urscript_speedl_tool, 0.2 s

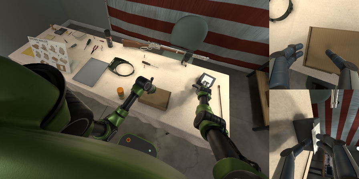R 640 810 521, 61 26 75, 16 -97 20, 12, tips 0 -17 145, 12 13 147, -12 13 147. L 99 752 430, -8 90 44, 94 22 -27, 60, tips 0 40 145, 12 -38 146, -12 -37 146. Base. Head 24 60. Camera 1627, 0 87 50, 100 0 0

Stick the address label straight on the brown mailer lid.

speedl(in_tool([0.000, 0.000, 0.000, 0.00, 0.00, 0.00]), a=5) # right
rq_move(246) # right
set_thumb([0.000, 0.012, 0.000]) # right
set_index([0.000, -0.014, 0.000]) # right
set_middle([0.000, -0.014, 0.000]) # right
speedl(in_tool([0.127, -0.069, 0.045, -0.05, 0.22, 0.51]), a=5) # left
rq_move(133) # left
set_thumb([0.000, 0.000, 0.000]) # left
set_index([0.000, 0.000, 0.000]) # left
set_middle([0.000, 0.000, 0.000]) # left
set_base([0.000, 0.000, 0.00])
set_head([0.00, 0.00])
